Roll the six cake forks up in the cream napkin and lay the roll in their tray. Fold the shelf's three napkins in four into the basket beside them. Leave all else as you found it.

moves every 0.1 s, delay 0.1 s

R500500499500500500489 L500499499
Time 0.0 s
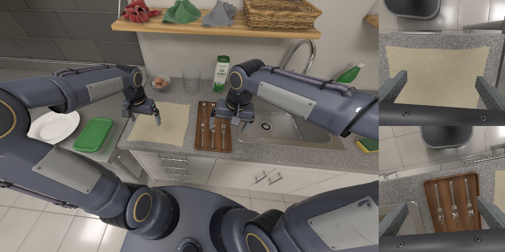C554 R537608327500600500402500520110e575532261 L453622346500600500402500520110e430533278 E511554

R497505502500499500500 L494499500
R492514508500498500479 L485499502500499500500
R489521513500498500500 L479500504
R488523514500498500469 L477500504500499500500
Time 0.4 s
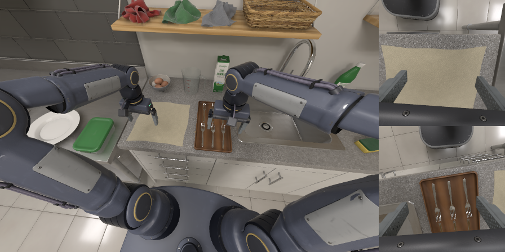C554 R535612330500600500402500518102e574532264 L449622347500600500402500519110e429533278 E511554

R488523514501498500500 L477499503500498500500
R488522513501497500487 L477499503
R488522513 L477499503501499500500
R488522514500498500489 L478500504500499500500
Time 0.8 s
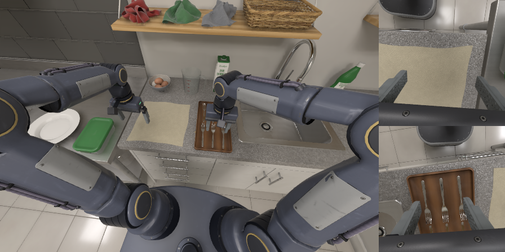C554 R530622336500600500401500514067e570534274 L439622349500600500401500517110e429533277 E511554

R489522514500497500500 L477499504500498501500
R489522514501497500490 L477499504
R488522514501498501500 L477499503501499500500
R488523513500498501489 L478499503500499500500
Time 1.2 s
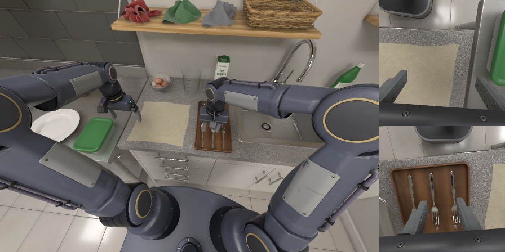C554 R525632342501600500401501511046e565538283 L429622351500600500401500515110e429533278 E511554

R489522514500497500500 L478499503500498500500
R489522514 L478499504
R491516510501498500500 L483499502
R496507503
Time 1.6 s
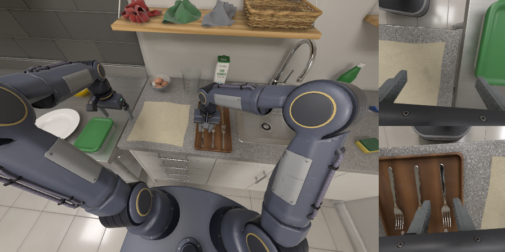C554 R520642348500600499400501508035e560543293 L419622353500600500401500513110e428534280 E511554

hold
hold
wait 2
R501499499
R502498498
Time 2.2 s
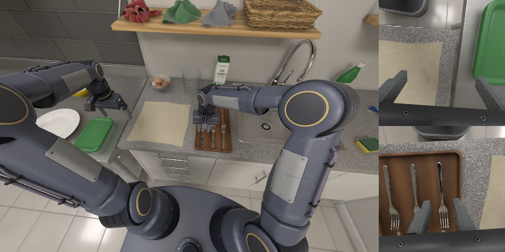C554 R519643349500600500400500507035e559544294 L419622353500600500401500513110e428534280 E511554

hold
hold
hold
R501512499
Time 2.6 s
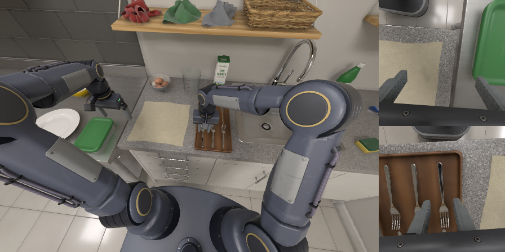C554 R520642349500600500400500507035e559544294 L419622353500600500401500513110e428534280 E511554

R501524500500500500497
R501526500 L501499499
R500521499500501500500
R501515499
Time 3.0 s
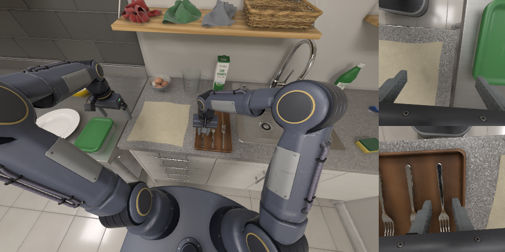C554 R520651349500600500400500507032e558546297 L419622353500600500401500513110e428534280 E511554

R501510499500500501495
R501506499
R500504499501500500500
R500502499 L501499498
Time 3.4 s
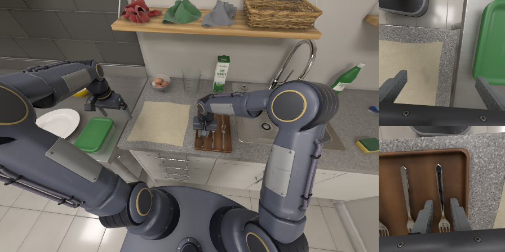C554 R520655349500600500400500508027e557548300 L419622353500600500401500513110e428534280 E511554

R501500499500500500500
hold
hold
R500499499500500500473
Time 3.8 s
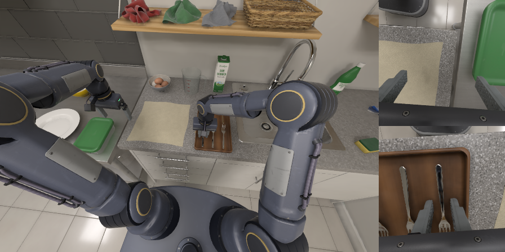C554 R520656349500600500400500508027e557548300 L419622353500600500401500513110e428534280 E511554

hold
hold
hold
hold
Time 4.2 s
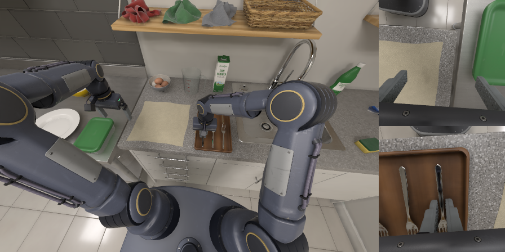C554 R520656349500600500400500508006e557549300 L419622353500600500401500513110e428534280 E511554

hold
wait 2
R501492499500499500500
R500484499500497500500
R500482500501496500500
